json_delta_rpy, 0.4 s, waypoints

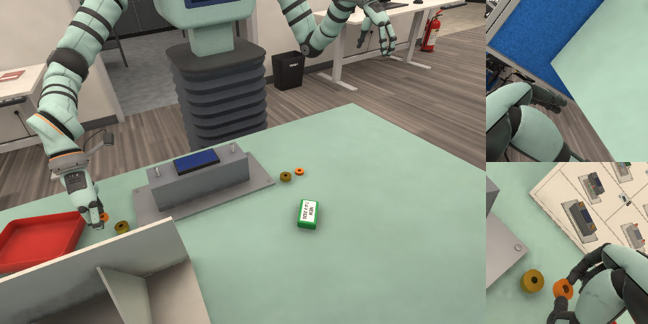R 539 -449 889, -1 1 -100, 100 0 -1, 8, tips 14 25 90, 15 54 91, 5 38 54. L 414 328 1054, 0 0 -100, -100 0 0, 81, tips 13 10 103, 18 -89 104, 3 -90 105. Base. Camera 1010 -301 1293, -75 27 -60, 40 91 -9

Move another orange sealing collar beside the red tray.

{"right": {"position": {"x": 3.9, "y": -14.2, "z": -40.2}, "rotation": {"roll": -0.5, "pitch": 0.0, "yaw": 0.0}, "grip": 0.00, "thumb": {"thumb_x": 1.0, "thumb_y": 6.0, "thumb_z": -2.0}, "index": {"index_x": 1.0, "index_y": -6.0, "index_z": -2.0}, "middle": {"middle_x": 0.0, "middle_y": 0.2, "middle_z": -0.4}}, "left": {"position": {"x": 0.0, "y": -0.1, "z": -0.1}}, "base": {"forward": 0.0, "left": 0.1, "turn_left": 0.0}}
